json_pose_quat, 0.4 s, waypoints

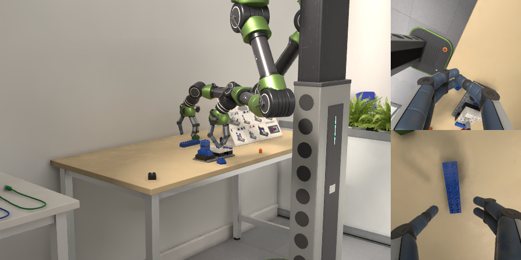R 660 -41 850, -1 0 -100, -100 -4 1, 65, tips 0 -42 145, 12 40 146, -12 40 146. L 254 192 882, 0 0 -100, 94 35 0, 0, tips 0 6 144, 12 -3 146, -12 -3 146. Base. Camera -1076 1775 1310, 67 -72 -17, -73 -68 0
{"right": {"position": [0.660, -0.041, 0.850], "rotation": [0.004, 0.720, -0.694, -0.005], "gripper": 0.065, "thumb": [0.000, -0.042, 0.145], "index": [0.012, 0.040, 0.146], "middle": [-0.012, 0.040, 0.146]}, "left": {"position": [0.254, 0.192, 0.882], "rotation": [0.000, 0.571, 0.821, 0.000], "gripper": 0.000, "thumb": [0.000, 0.006, 0.144], "index": [0.012, -0.003, 0.146], "middle": [-0.012, -0.003, 0.146]}, "base": [0.000, 0.000, 0.000]}

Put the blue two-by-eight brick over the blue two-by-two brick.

{"right": {"position": [0.664, -0.041, 0.845], "rotation": [0.000, 0.720, -0.693, -0.002], "middle": [-0.012, 0.041, 0.147]}, "left": {"position": [0.253, 0.192, 0.882], "index": [0.012, -0.001, 0.145], "middle": [-0.012, -0.001, 0.145]}}
